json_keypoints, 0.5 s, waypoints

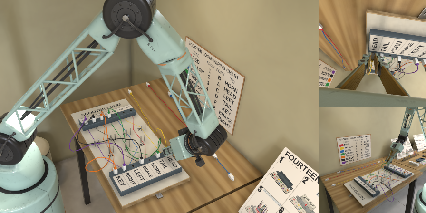R 367 -466 83, 41 54 -74, -79 61 0, 12. Camera -566 -784 1029, 75 30 -59, 39 -92 4
{"arm": {"points": [317.2, -530.2, 171.6, 379.1, -475.3, 83.3, 354.0, -456.2, 83.2]}}

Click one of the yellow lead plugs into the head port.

{"arm": {"points": [317.8, -529.0, 156.7, 374.7, -471.7, 67.3, 358.8, -459.5, 67.2]}}
